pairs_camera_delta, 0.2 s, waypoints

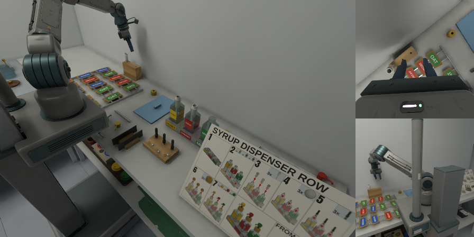R -305 -463 1167, 19 71 68, 27 63 -73, 44. Base. Camera 648, 6 -76 -64

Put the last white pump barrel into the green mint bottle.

position x=-30 y=-28 z=+32 rotation rx=+0.5 ry=-0.9 rz=-0.4 | base forward=+0 left=+0 turn_left=+0.0
